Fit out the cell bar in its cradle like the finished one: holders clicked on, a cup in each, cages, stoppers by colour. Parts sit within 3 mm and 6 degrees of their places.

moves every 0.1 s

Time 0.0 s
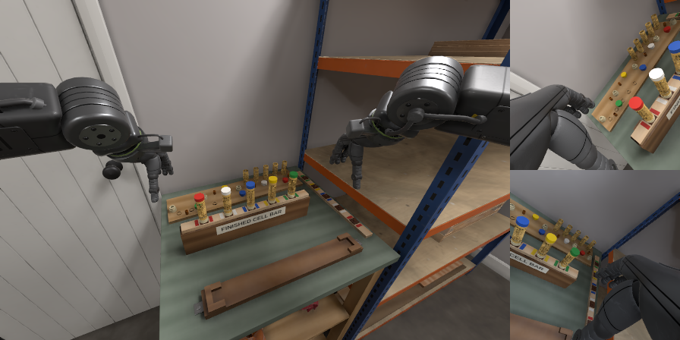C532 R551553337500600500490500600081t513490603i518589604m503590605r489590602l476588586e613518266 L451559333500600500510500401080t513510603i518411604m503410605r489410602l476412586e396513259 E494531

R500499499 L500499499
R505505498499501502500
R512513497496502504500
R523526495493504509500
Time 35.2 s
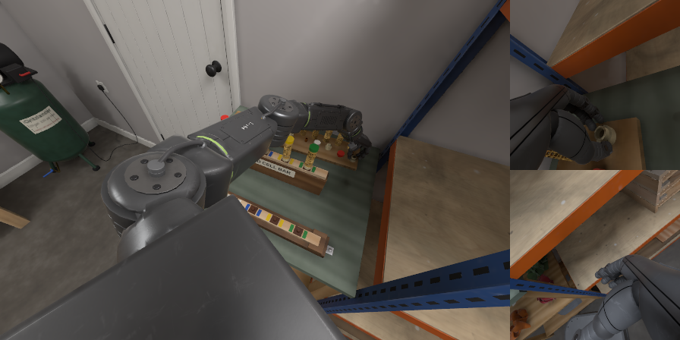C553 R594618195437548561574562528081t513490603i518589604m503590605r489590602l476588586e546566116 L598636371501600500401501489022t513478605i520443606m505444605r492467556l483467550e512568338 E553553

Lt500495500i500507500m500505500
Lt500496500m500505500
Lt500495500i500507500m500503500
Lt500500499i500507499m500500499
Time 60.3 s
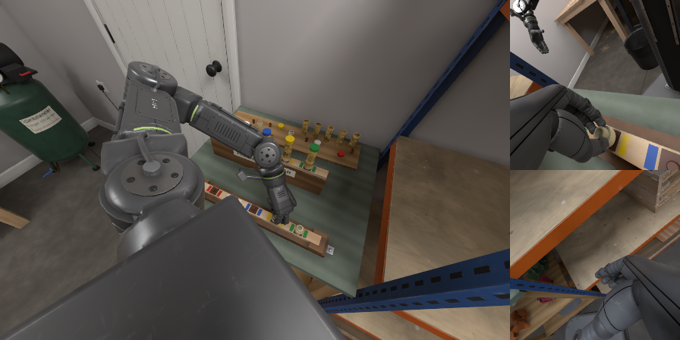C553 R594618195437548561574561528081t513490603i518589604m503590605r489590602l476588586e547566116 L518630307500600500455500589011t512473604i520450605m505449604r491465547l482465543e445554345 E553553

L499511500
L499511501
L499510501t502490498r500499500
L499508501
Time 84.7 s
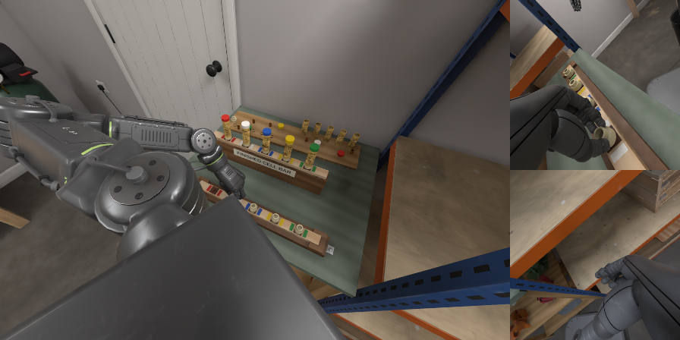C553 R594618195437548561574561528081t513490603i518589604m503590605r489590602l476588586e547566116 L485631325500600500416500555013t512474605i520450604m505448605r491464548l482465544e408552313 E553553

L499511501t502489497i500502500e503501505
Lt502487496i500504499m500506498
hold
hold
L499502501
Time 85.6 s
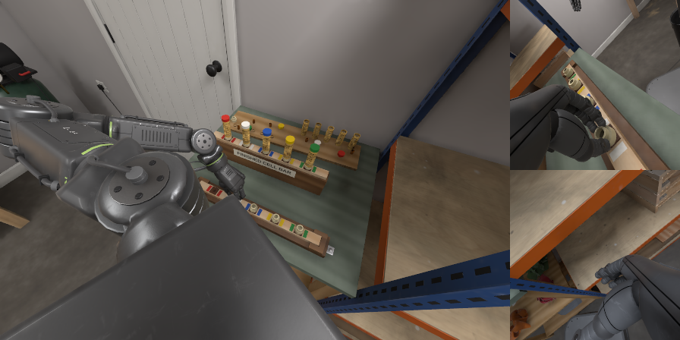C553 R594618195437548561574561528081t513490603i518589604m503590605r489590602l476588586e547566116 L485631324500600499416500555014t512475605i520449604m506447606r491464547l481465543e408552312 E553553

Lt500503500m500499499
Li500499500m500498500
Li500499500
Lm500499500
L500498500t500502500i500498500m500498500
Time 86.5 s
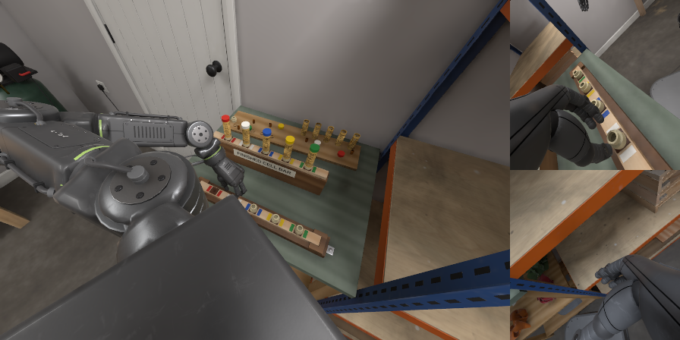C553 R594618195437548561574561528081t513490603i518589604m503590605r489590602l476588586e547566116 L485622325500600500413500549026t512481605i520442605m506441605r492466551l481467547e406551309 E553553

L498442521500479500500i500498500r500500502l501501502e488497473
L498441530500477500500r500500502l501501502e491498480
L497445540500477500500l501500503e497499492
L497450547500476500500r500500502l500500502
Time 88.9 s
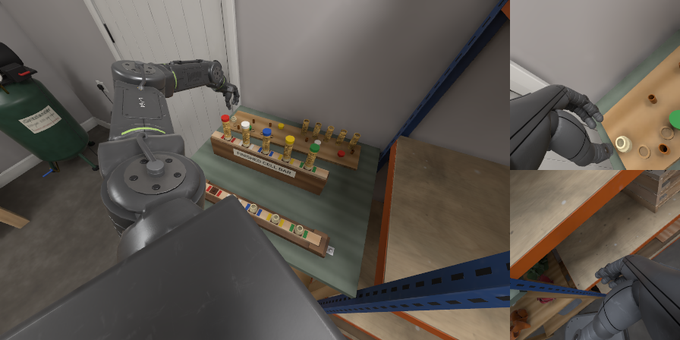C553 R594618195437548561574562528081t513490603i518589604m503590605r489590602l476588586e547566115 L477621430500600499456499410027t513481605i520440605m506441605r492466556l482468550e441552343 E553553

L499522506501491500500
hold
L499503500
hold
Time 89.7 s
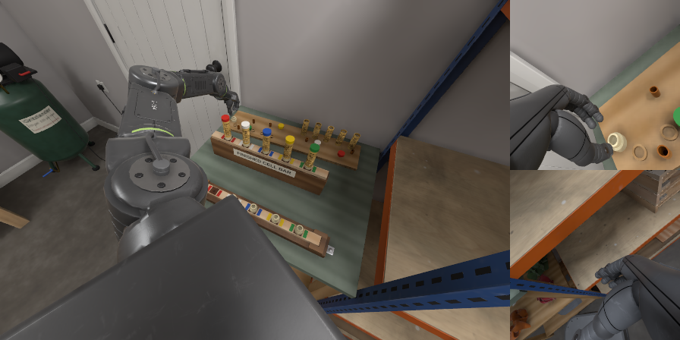C553 R594618195437548561574561528081t513490603i518589604m503590605r489590602l476588586e547566116 L477629431500600499461500408027t513481605i520440605m506441605r492466556l482468550e446555345 E553553

L500525499
L499519499
L500512499
hold
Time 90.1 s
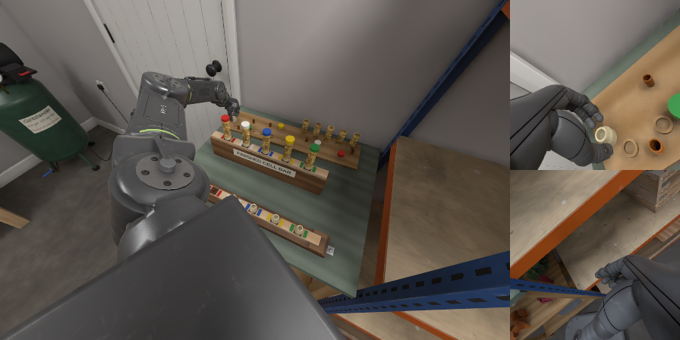C553 R594618195437548561574562528081t513490603i518589604m503590605r489590602l476588586e547566116 L477636431500600499461500408027t513481605i520440605m506441605r492466556l482468550e449559346 E553553

L500501499
hold
Lt500496500i500502500m500503500
Lt500494500i500504500m500505500
hold
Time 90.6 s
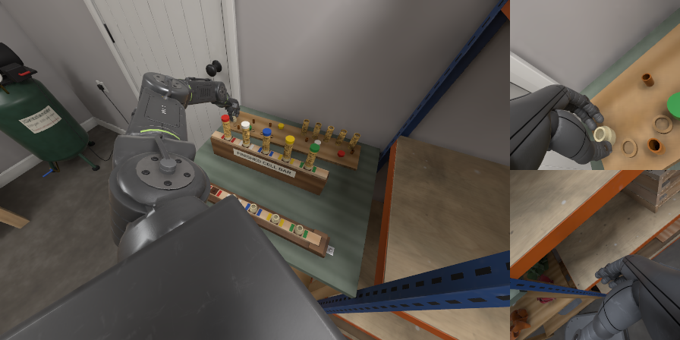C553 R594618195437548561574562528081t513490603i518589604m503590605r489590602l476588586e547566116 L477636431500600500461500408021t513477605i520443605m506444605r492466556l482468550e450560346 E553553

Lt500495500i500504500m500505500
Lt500495500i500504500m500505500
Lt500495500i500504500m500505500
Lt500500499i500504500m500500499
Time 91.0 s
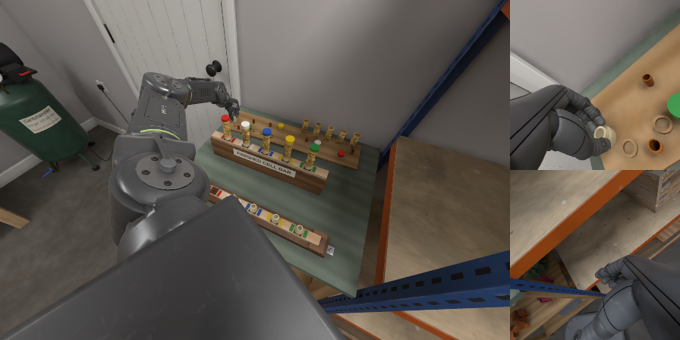C553 R594618195437548561574562528081t513490603i518589604m503590605r489590602l476588586e547566116 L477636431500600500461500408014t513474605i520447605m506447606r492466556l482468550e450560346 E553553

Lt500500499i500504500
Li500504500
Li500505500
Lt500495499i499501500m499502500
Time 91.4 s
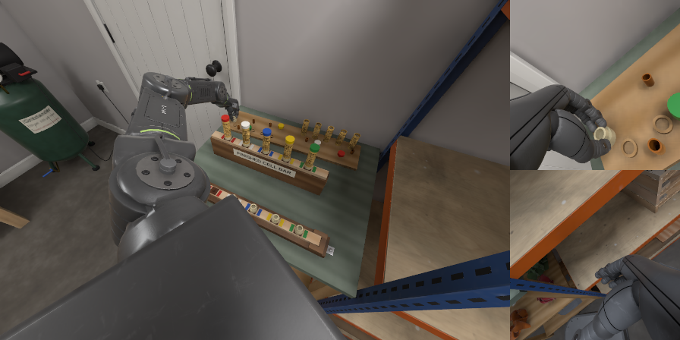C553 R594618195437548561574562528081t513490603i518589604m503590605r489590602l476588586e547566116 L477636431500600500461500408014t513476605i521451606m506446605r492466556l482468550e450560346 E553553

Lt501492498i499501499m499503499r500500498l501499498
L499498499t501493499i499500499m500502500
L499489499501502501500i499502499m500503499r500500497
L499477497501505501500t501494499i499503499m500504499l500500498
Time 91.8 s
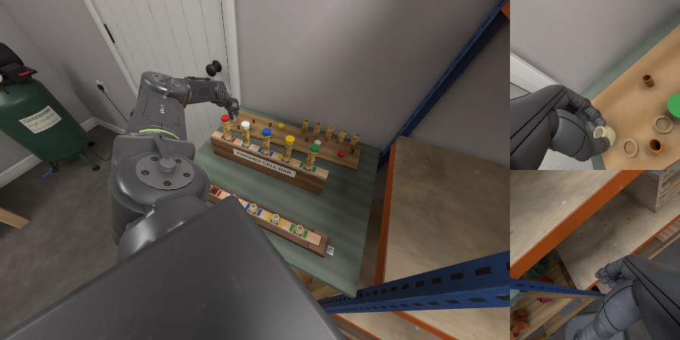C553 R594618195437548561574562528081t513490603i518589604m503590605r489590602l476588586e547566116 L477634431500600500460500408012t513473604i520449605m505448605r492466553l482467548e449559346 E553553

L499460489501511501500t500494498i499505498r500500498l500500498
L498448480500516500500t500493498r500500498
L496441470500520500500t500492498r500500498l500500498
L496440463500522500500t501491498i499505499m500503499r500500498
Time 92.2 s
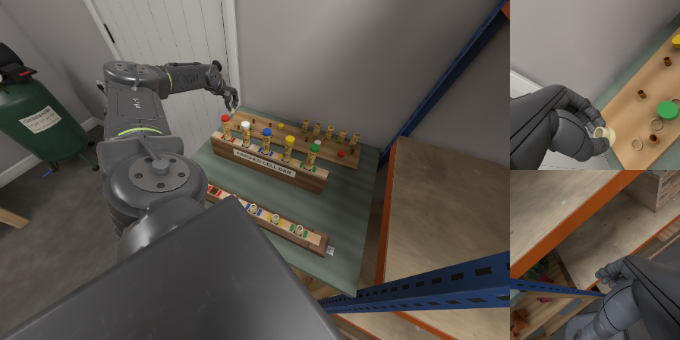C553 R594618195437548561574562528081t513490603i518589604m503590605r489590602l476588586e547566116 L477618424499600501444500417011t512473604i520450605m505448605r492467551l482467546e438551342 E553553

Re500500500 L495443457500523500500t501490497r500500498l500499498e456482472
L495446454499523500500i499506498m500504498r500499498e459488470
L495449450499523499500r500499498
L495452447498523499500l500499499
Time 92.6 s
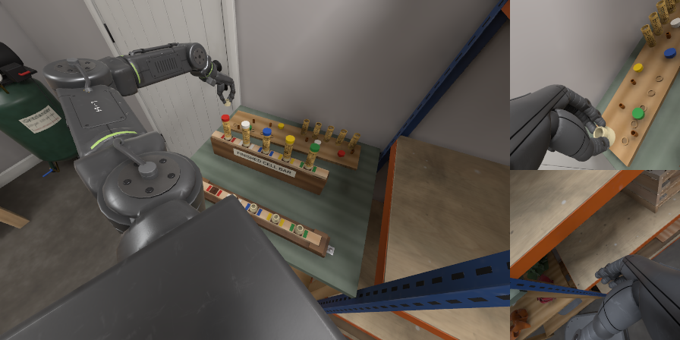C553 R594618195437548561574562528081t513490603i518589604m503590605r489590602l476588586e547566116 L475599409499600502424500435011t512473604i520450605m505448605r492466549l482466544e424546332 E553553

L494455444499523500500r500499499l500499499
L494458442499523500500
L494463440499523500500
L494468437498523500500
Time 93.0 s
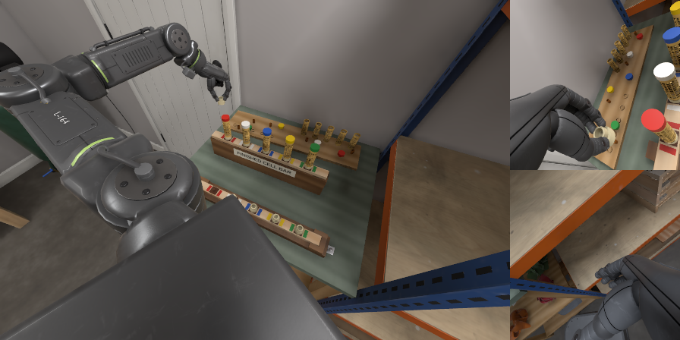C553 R594618195437548561574561528081t513490603i518589604m503590605r489590602l476588586e547566116 L473585390499600502410500457011t512473604i520450605m505448604r492465548l482465543e413544321 E553553

L493479435498523500500m500504499r500499499
L493490433498523500500e478504463
L493506433499523500500e479508461
L493518434499523500500
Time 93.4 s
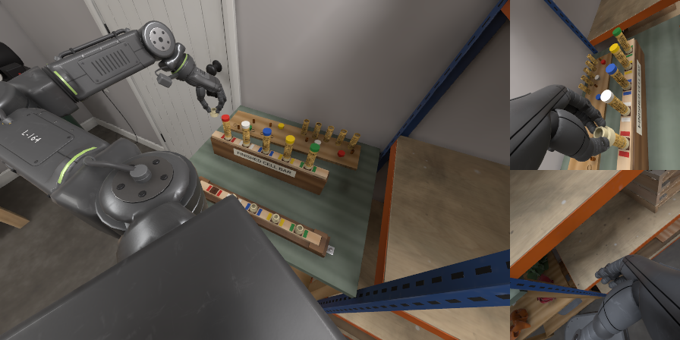C553 R594618195437548561574561528081t513490603i518589604m503590605r489590602l476588586e547566116 L471583368499600502402499482011t512473604i520450605m505448605r492464547l482465543e406545308 E553553

L494530438498523500500
L494537441498523500500
L495543445498523500500
L495547448499523500500
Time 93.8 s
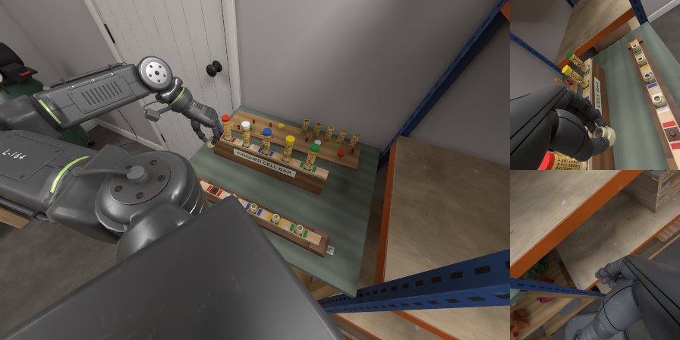C553 R594618195437548561574561528081t513490603i518589604m503590605r489590602l476588586e547566116 L469596348499600501400499508011t512473604i520450605m505448605r492464547l482465543e401548296 E553553

L495552453499523500500e496511482
L496554459499523500500e498511490
L497551469499520500500e501510500
L498546479499517500500e502509506
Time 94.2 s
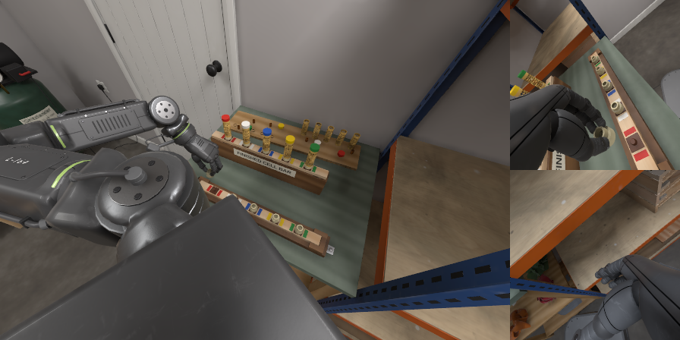C553 R594618195437548561574561528081t513490603i518589604m503590605r489590602l476588586e547566116 L468614335500600501406499534011t512473604i520450605m505448605r492464547l482465543e400551291 E553553

L499536490
L500525496499505500500
L500514499
Lt502492498i499505499
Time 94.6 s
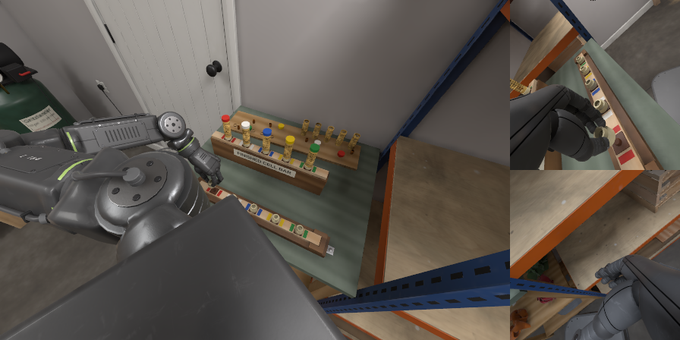C553 R594618195437548561574561528081t513490603i518589604m503590605r489590602l476588586e547566116 L467623333500600500408500540011t512473604i520450605m505448605r492464547l482465543e401554294 E553553

Lt502493498i500504499m500503499
hold
Lt501493498r500500501
hold
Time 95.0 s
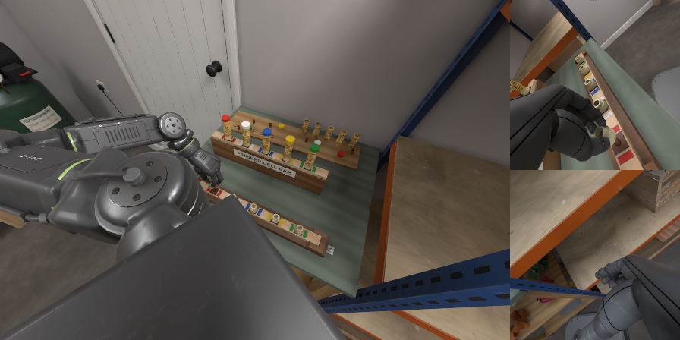C553 R594618195437548561574561528081t513490603i518589604m503590605r489590602l476588586e547566116 L467623333500600500408500540011t513473604i521450605m505448605r492464548l482465543e401554294 E553553

L501505501
L501511501
L501514502
L500514501
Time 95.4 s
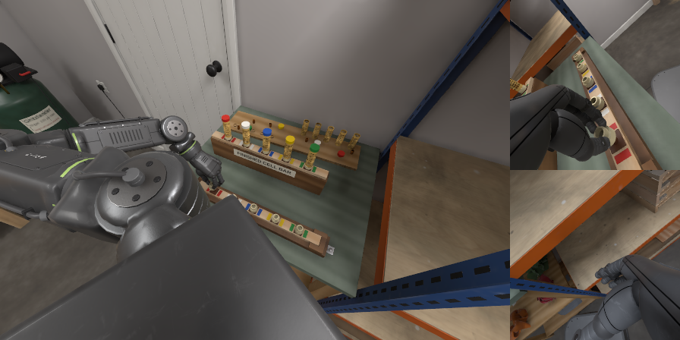C553 R594618195437548561574561528081t513490603i518589604m503590605r489590602l476588586e547566116 L468626333500600500408500540011t513473604i521450605m505448605r492464548l482465543e401554295 E553553

L500511501
L500508500
L500506500
L500506500
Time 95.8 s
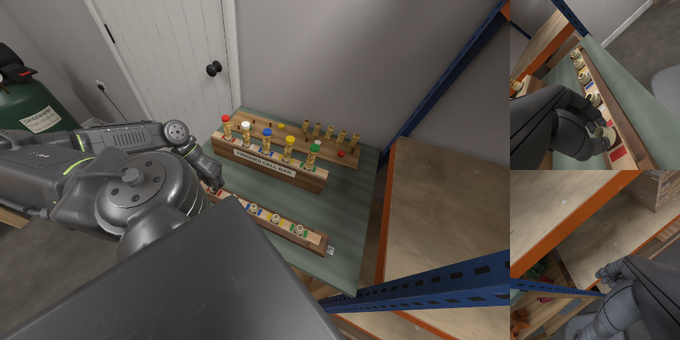C553 R594618195437548561574561528081t513490603i518589604m503590605r489590602l476588586e547566116 L468629333500600500408500540011t513473604i521450605m505449605r492464548l482465543e402555296 E553553

L500507500
L500509500
L500511501t500491498i499505499
L499512501m500503499r499500499
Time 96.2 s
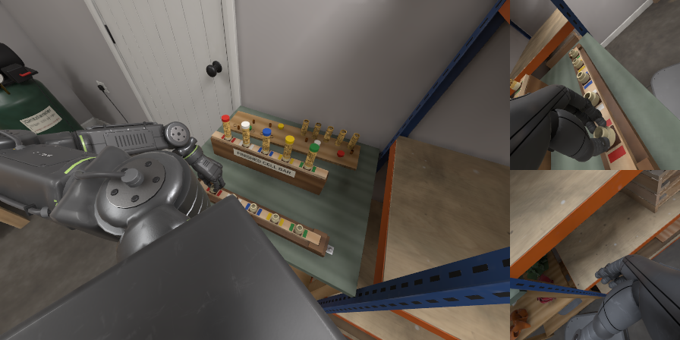C553 R594619195437548561574561528081t513490603i518589604m503590605r489590602l476588586e547566117 L468631333500600501408500540011t513473604i520450605m505449604r492464548l482465543e402556298 E553553

L499511501t501489497
hold
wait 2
L499503501
L499498501t501491498i499503499
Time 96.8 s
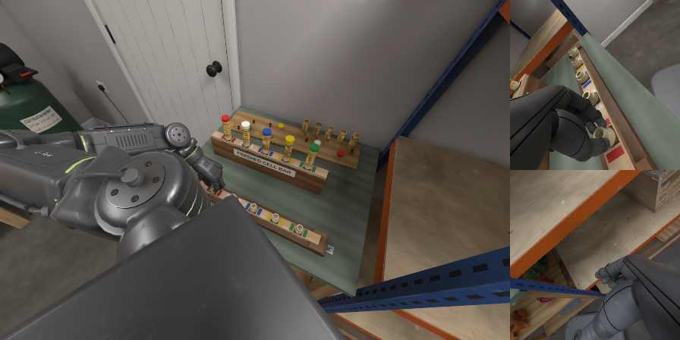C553 R594618195437548561574561528081t513490603i518589604m503590605r489590602l476588586e547566117 L468631333500600500408500540011t512474605i520451605m505449604r491464547l482465543e402556298 E553553

L499498501t500497500i500501500m500501500
L500498501t500501500i500500499m500500499
Lt500502500i500500499m500499499
L500499500t500503499i500499499m500499499
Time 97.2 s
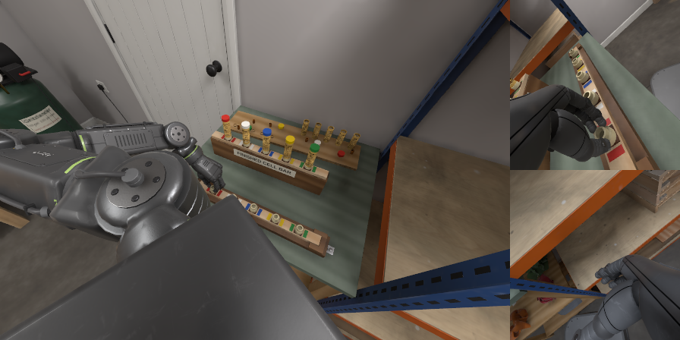C553 R594618195437548561574561528081t513490603i518589604m503590605r489590602l476588586e547566116 L468631333500600500408500540014t512475605i521449605m506448604r491464547l482465543e402555297 E553553

Lt500503500i500498500m500498500
Lm500498500
hold
L500498500i500497500r500500501l500500501
L500489500i499497500m500500501r500501504l501502504e498500494
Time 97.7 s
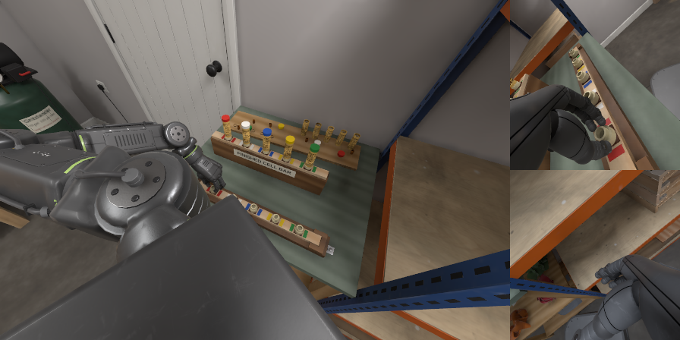C553 R594618195437548561574561528081t513490603i518589604m503590605r489590602l476588586e547566116 L468630333500600500408500540019t512478605i521447605m506446604r491464547l481465543e402555297 E553553

L500477500t500499500m500500501r500501503l500501503
L501459500m500499501r500501505l501502505
L501445500r500501504
L504436501501500499500r500501504e496476490
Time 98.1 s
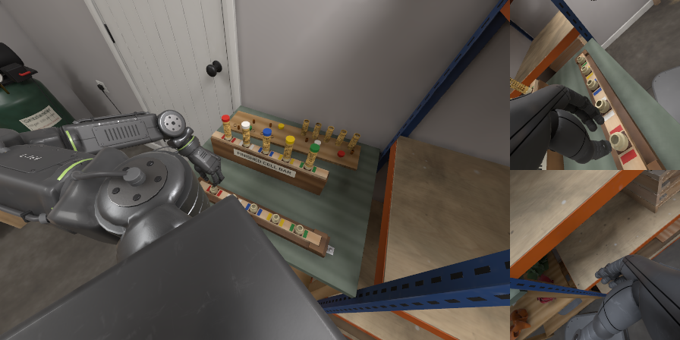C553 R594618195437548561574561528081t513490603i518589604m503590605r489590602l476588586e547566116 L468619333500600500408500540019t512477605i520445605m506445605r491466553l482467548e401552293 E553553

L510435503502499499500e497477496
L524441507504499498500l500500501
L539449512504498498500
L551459517505498497500
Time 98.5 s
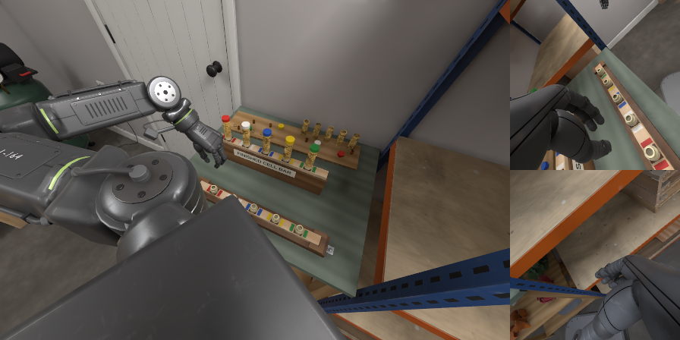C553 R594619195437548561574561528081t513490603i518589604m503590605r489590602l476588586e547566116 L474598335501600504408499538019t512477605i520445605m506445605r491466555l482467550e401546295 E553553

L558467520505498497500
L562474522506498497500
L565479522506498497500
L566483522506498497500
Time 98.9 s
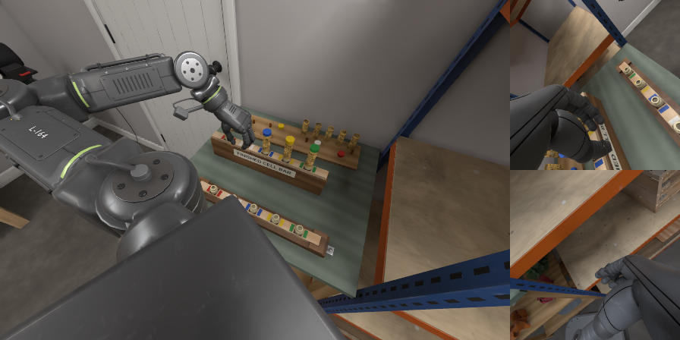C553 R594619195437548561574561528081t513490603i518589604m503590605r489590602l476588586e547566116 L494588342503599511407499536019t512477605i520445605m506445605r491466555l482467550e408545313 E553553

L567486521506498497500e540504556
L567489522507497497500
L567491522507497496500
L568494522507497496500
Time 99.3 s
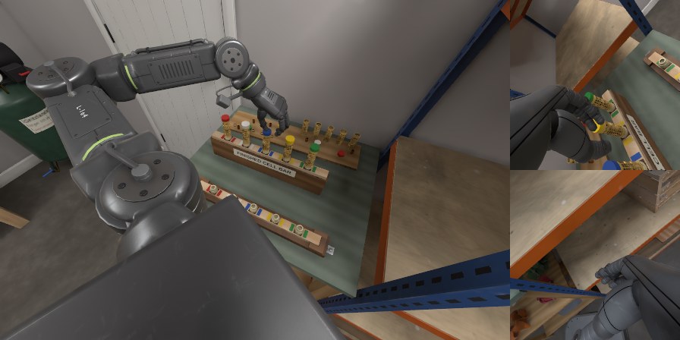C553 R594618195437548561574561528081t513490603i518589604m503590605r489590602l476588586e547566116 L516583350505598518406499534019t512477605i520445605m506445605r491466555l482467550e423545331 E553553

L567497522507498497500
L567501522507498497500
L567505522507498497500
L566511521507498497500
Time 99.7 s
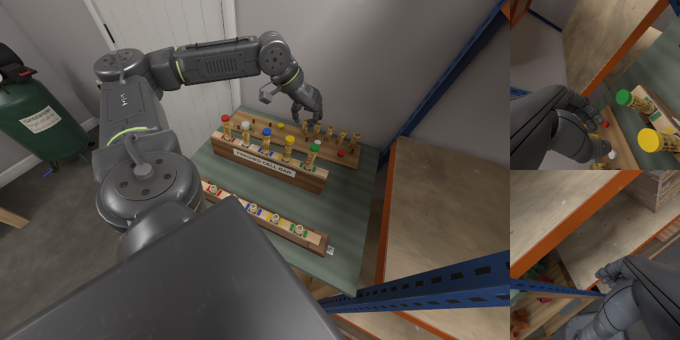C553 R594618195437548561574562528081t513490603i518589604m503590605r489590602l476588586e547566116 L539584358507597525405499531019t512477605i520445605m506445605r491466555l482467550e442547344 E553553

L565515521507498497500e559506521
L564520521507498497500
L563523521507497497500
L562526520507497497500
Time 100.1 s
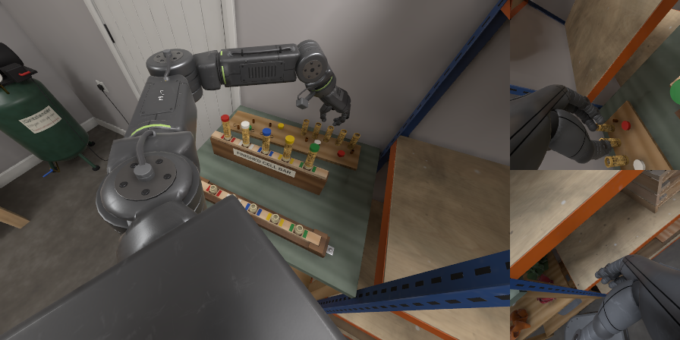C553 R594618195437548561574562528081t513490603i518589604m503590605r489590602l476588586e546566116 L561590366509594532404499529019t512477605i520445605m506445605r491466555l482467550e462549350 E553553

L561529519507497497500
L559533518507498497500
L557536517507498498500e558515494
L553539513507498498500
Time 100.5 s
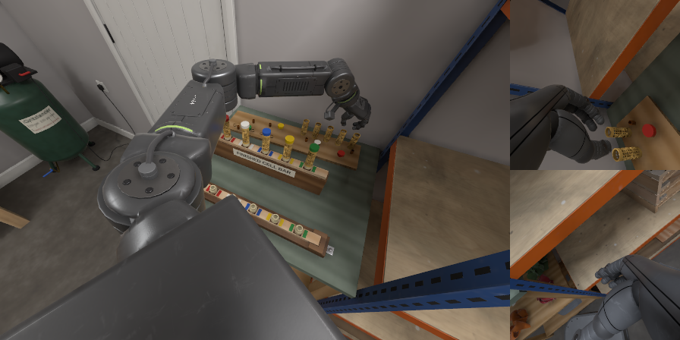C553 R594618195437548561574562528081t513490603i518589604m503590605r489590602l476588586e546566116 L581600373510592538403500526019t512477605i520445605m506445605r491466555l482467550e482555350 E553553

L549542509508498498500
L540548504508498498500
L530551500507498498500
L517547497
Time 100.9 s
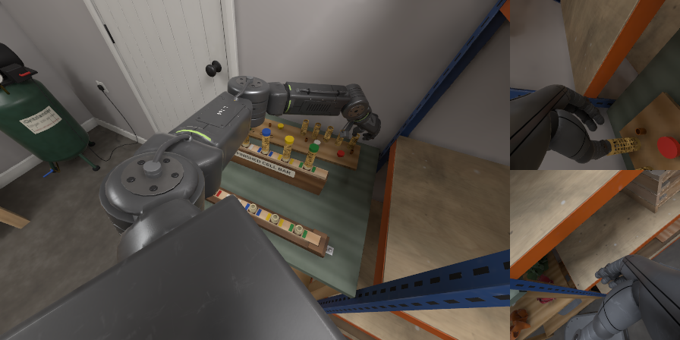C553 R594618195437548561574562528081t513490603i518589604m503590605r489590602l476588586e546566116 L596616376510589545403499524019t512477605i520445605m506445605r491466555l482467550e498562346 E553553

L506538495
L500523496
hold
L499503499
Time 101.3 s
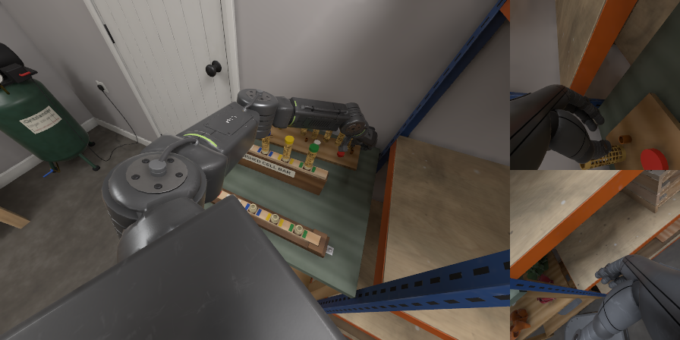C553 R594618195437548561574562528081t513490603i518589604m503590605r489590602l476588586e546566116 L598626374510588547403499523019t512477605i520445605m506445605r491466555l482467550e501567343 E553553

hold
hold
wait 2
L498499500
L497499500
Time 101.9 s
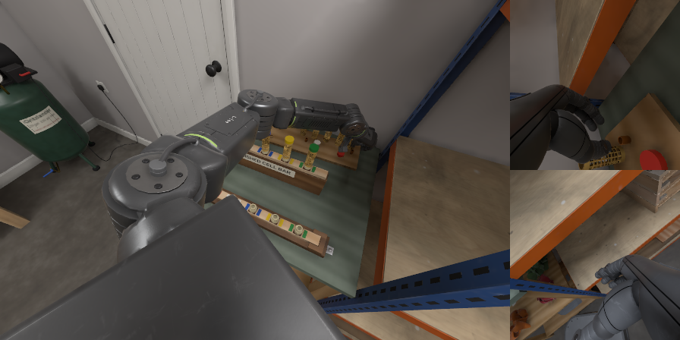C553 R594618195437548561574562528081t513490603i518589604m503590605r489590602l476588586e546566116 L598626374511587547403499523019t512477605i520445605m506445605r491466555l482467550e502567343 E553553

hold
L498499499
hold
hold
hold
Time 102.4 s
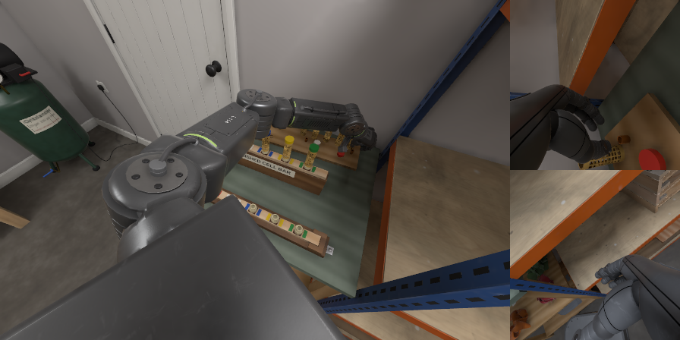C553 R594618195437548561574562528081t513490603i518589604m503590605r489590602l476588586e546566116 L598626374511587547403499523019t512477605i520445605m506445605r491466555l482467550e501567343 E553553

L500510505
L501521510
L502529513
L501527512
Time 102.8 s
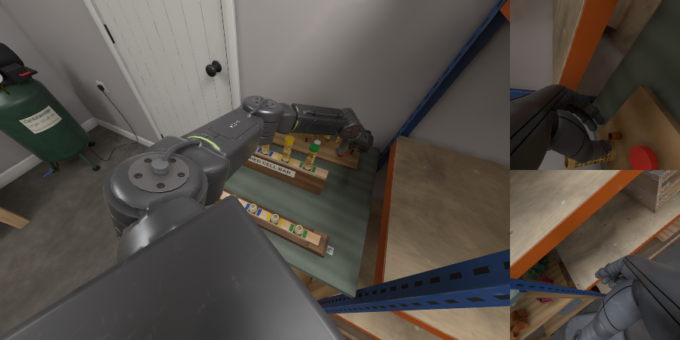C553 R594618195437548561574562528081t513490603i518589604m503590605r489590602l476588586e546566116 L598633378510588547403499523019t512477605i520445605m506445605r491466555l482467550e504570341 E553553

L500520508
L499512503
L499505500
L499502499
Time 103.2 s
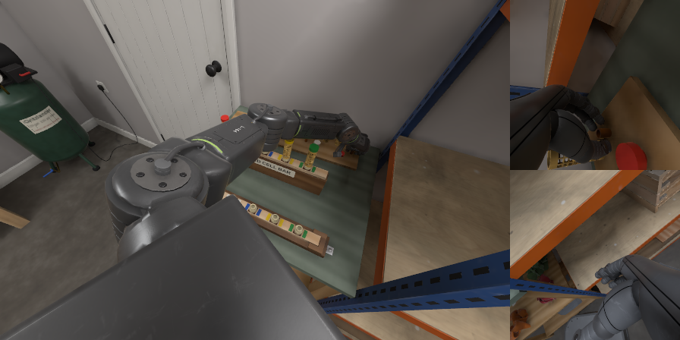C553 R594618195437548561574562528081t513490603i518589604m503590605r489590602l476588586e546566116 L599637379511587547403499523019t512477605i520445605m506445605r491466555l482467550e507573339 E553553

hold
Lt500496499i500502500m500502500
Lt500494499i500504500m500504500
hold
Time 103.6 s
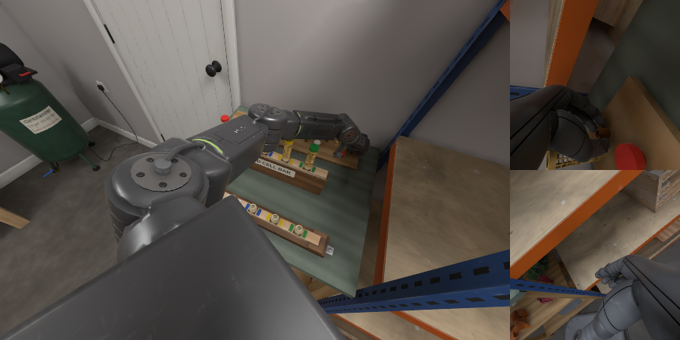C553 R594618195437548561574562528081t513490603i518589604m503590605r489590602l476588586e546566116 L599637379511587547403499523013t512473604i520447605m506447605r491466555l482467550e507573339 E553553

Lt500496500i500504500m500504500
Li500504500m500504500
Lt500497500i500504500m500504500
L499499500t500500501i500505500m500505500
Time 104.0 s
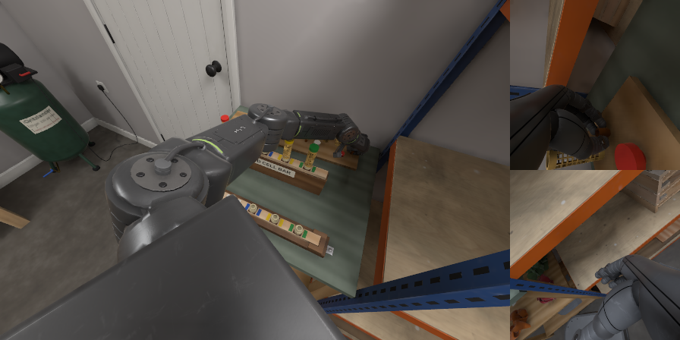C553 R594618195437548561574562528081t513490603i518589604m503590605r489590602l476588586e546566116 L599637379511587547403499523008t512471604i520451605m506451605r491466555l482467550e507573339 E553553

Lt500499500i500501500m499500500
Lt501494498i499501499m499501499r500500499l500500499
Lt501491497m500501499r500500497l501500498
L499498500t501491498i499503499m500504499
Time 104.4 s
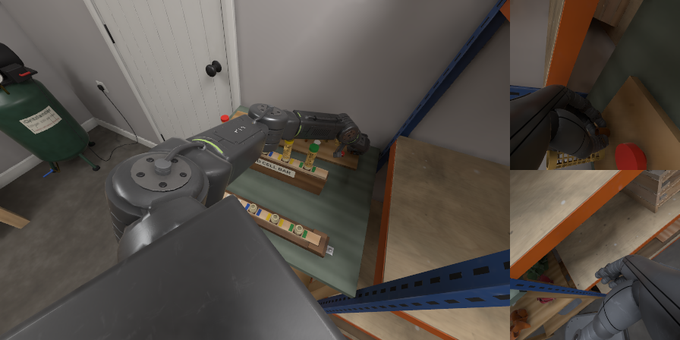C553 R594618195437548561574562528081t513490603i518589604m503590605r489590602l476588586e546566116 L599637379511587547403499523006t513469604i520450605m505451605r491466553l482467548e507573339 E553553

L498489500500500499500t501494499i500505499l501499498e497492505
L498477500r500500498l501500498
L498460499t500494498m500504498r500500498
L498449498500499499500i499504499r500500498l500500498
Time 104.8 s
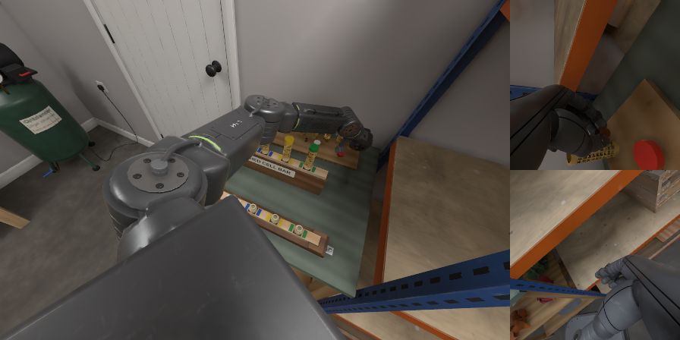C553 R594618195437548561574562528081t513490603i518589604m503590605r489590602l476588586e546566116 L599629379511587548403500523005t513470605i520452605m505452605r491466551l483467546e505569341 E553553

L498449496500493500500
L496459494500487500500
L494471491499481500500
L493479488500478500500t500493498i499503499r500499499l500499499
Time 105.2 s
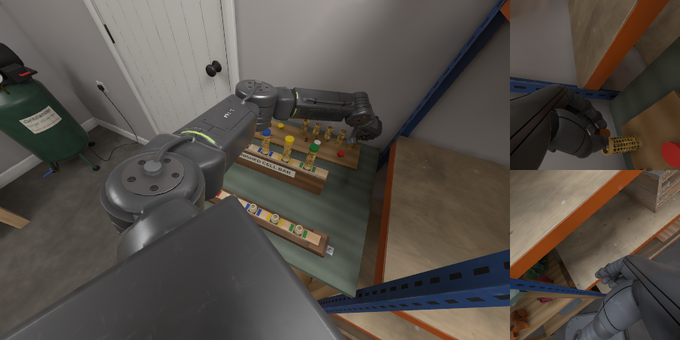C553 R594618195437548561574562528081t513490603i518589604m503590605r489590602l476588586e546566116 L597615377504587548400500508005t513470605i520452605m505452605r491466550l482467545e501562345 E553553

L491483485500476500500e498492502
L491484484500476500500e502492501
L490485483500476499500
L490487482500476500500
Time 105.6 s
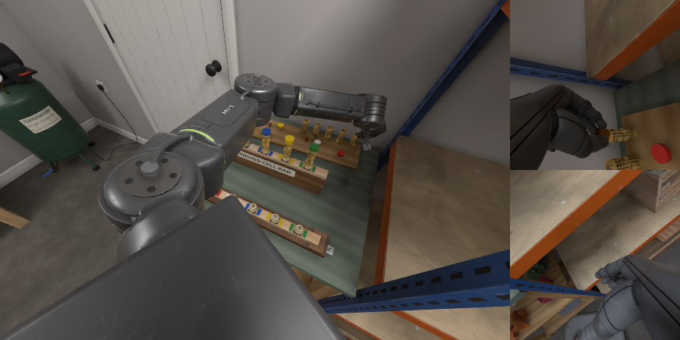C553 R594618195437548561574562528081t513490603i518589604m503590605r489590602l476588586e546566116 L594610371491587548402500480005t512470605i520452605m505452605r492466549l482466544e501559345 E553553

L490488481500476500500
L490490481500476500500
L489492481500476500500e513495495
L489493481500476500500e517489494
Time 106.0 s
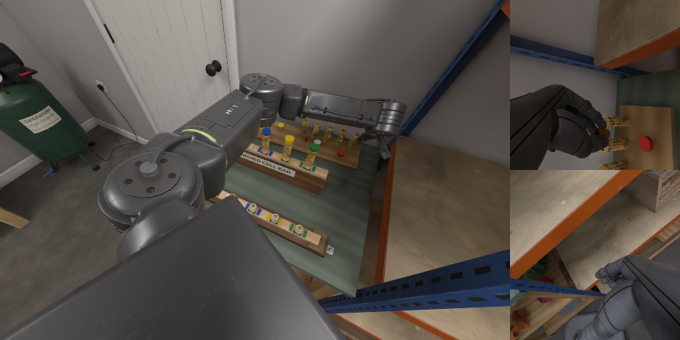C553 R594618195437548561574562528081t513490603i518589604m503590605r489590602l476588586e546566116 L590607365478587543412501453005t512470605i520452605m505452605r492466549l482466544e504559344 E553553

L488496480499476500500e519480494
L489501480499477500500e524467492
L490514484500480501500e524470490
L492527489500484501500e524480488
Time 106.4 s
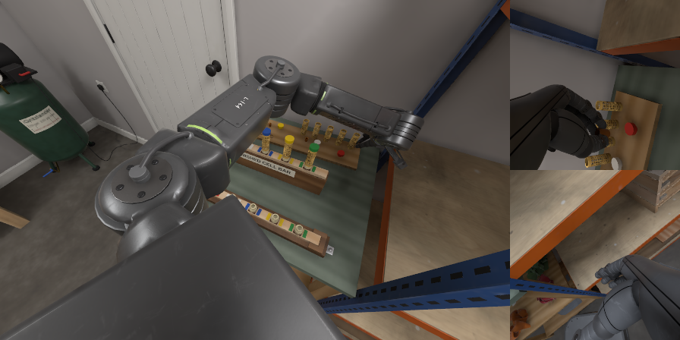C553 R594618195437548561574562528081t513490603i518589604m503590605r489590602l476588586e546566116 L587609358468588536427501432005t512470605i520452605m505452605r492466549l482466544e511550342 E553553

L495544495500490501500e523494486
L497556498e525504484
L498557500e519514486
L499550500e515522488
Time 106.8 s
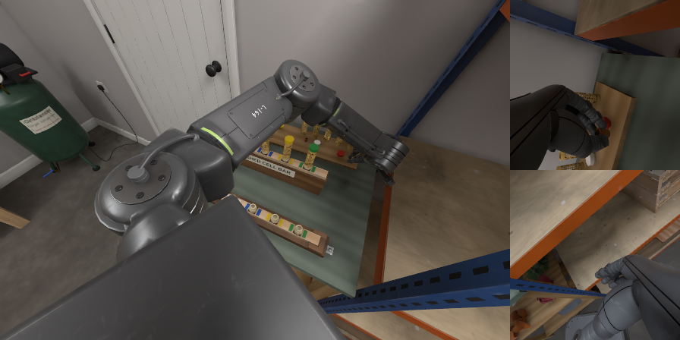C553 R594618195437548561574562528081t513490603i518589604m503590605r489590602l476588586e546566116 L586627358465587534431500427005t512470604i520452605m505452605r492466549l482466544e518550337 E553553

L499538499e507522492
L499526500500500499500e505517494
L498513500
hold
